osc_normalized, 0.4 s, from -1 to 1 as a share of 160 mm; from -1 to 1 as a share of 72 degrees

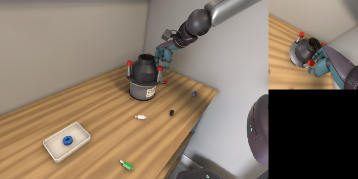R 523 -23 195, 0 -1 -100, 90 -43 0, 21, tips 15 22 125, 15 73 126, 6 44 74, -10 40 66, -22 40 58. Base. Camera 311 544 483, 42 -70 -58, -82 -56 8

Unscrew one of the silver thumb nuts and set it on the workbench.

[0.003, 0.001, 0.001, 0.001, -0.013, -0.590, 0.56, 0.000, 0.000, 0.000, 0.000, 0.000, 0.000, 0.000, 0.000, 0.000, 0.000, 0.000, 0.000, 0.006, 0.000, 0.003, 0.000, 0.000, 0.000]
